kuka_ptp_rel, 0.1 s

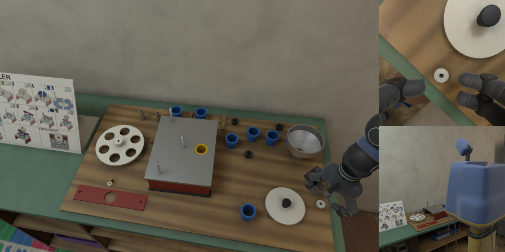R joints 98 85 -123 116 -67 -10 84, 500 -601 60, 0 0 -100, 82 57 0, 44, tips 0 -34 159, 15 32 160, -15 33 160. Torso joints 836. Camera 141 -215 907, 61 6 -79, 4 -100 -4

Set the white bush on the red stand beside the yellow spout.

PTP_REL {A1 -0.41, A2 -0.20, A3 -0.12, A4 -0.22, A5 0.52, A6 -0.13, A7 -0.10}
GRIP(43.1)
SET_thumb({thumb_x 0.0, thumb_y 1.2, thumb_z 0.0})
SET_index({index_x 0.0, index_y -1.8, index_z 0.1})
SET_middle({middle_x 0.0, middle_y -1.8, middle_z 0.1})
